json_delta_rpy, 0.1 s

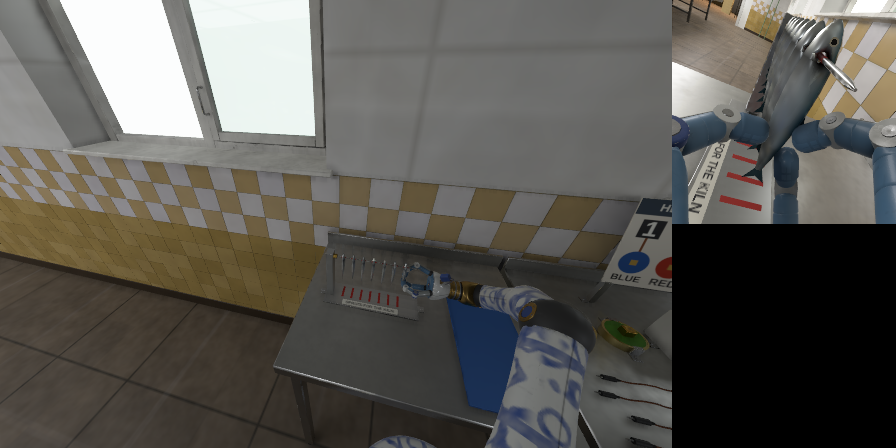R 601 97 1011, 2 100 3, 100 -1 -8, 16, tips 0 -20 132, 11 9 130, -11 8 131. Base. Camera 26 174 1578, 81 21 -54, 25 -97 0

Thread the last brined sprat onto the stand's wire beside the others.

{"arm": {"position": {"x": 0.3, "y": 0.3, "z": -1.3}, "grip": 0.01}}
